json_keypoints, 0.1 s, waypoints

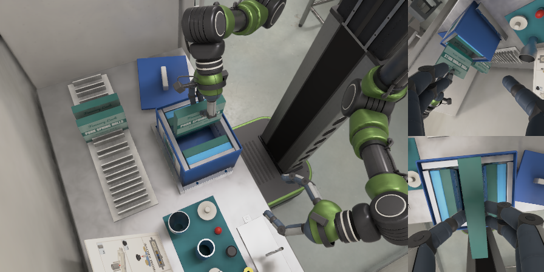R 451 21 1107, 7 -5 -100, -1 -100 5, 20, tips 0 -19 144, 12 18 146, -12 18 146. L 391 322 1123, 26 -78 -56, 77 52 -36, 74, tips 0 46 146, 12 -45 147, -12 -45 147. Base. Camera 692 403 1823, -26 -37 -89, -90 43 9
{"right": {"points": [441.8, 27.2, 1226.3, 450.8, 40.9, 1105.8, 450.4, 0.8, 1107.9], "thumb": [0.0, -19.5, 144.4], "index": [11.5, 17.7, 146.3], "middle": [-11.5, 18.0, 145.9]}, "left": {"points": [359.5, 416.2, 1190.7, 427.7, 346.8, 1106.1, 354.9, 297.6, 1140.4], "thumb": [0.0, 46.3, 145.6], "index": [11.5, -45.2, 146.8], "middle": [-11.5, -44.9, 146.7]}, "base": [0.0, 0.0, 0.000]}

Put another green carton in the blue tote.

{"right": {"points": [442.4, 25.8, 1203.0, 450.8, 33.5, 1082.8, 450.6, 7.2, 1084.0], "thumb": [0.0, -7.4, 140.1], "index": [11.5, 6.2, 142.4], "middle": [-11.5, 8.3, 142.5]}, "left": {"points": [359.2, 415.9, 1190.8, 427.4, 346.4, 1106.3, 354.7, 297.3, 1140.6], "thumb": [0.0, 46.5, 145.6], "index": [11.5, -45.1, 146.8], "middle": [-11.5, -45.0, 146.5]}, "base": [0.7, 0.2, 0.000]}
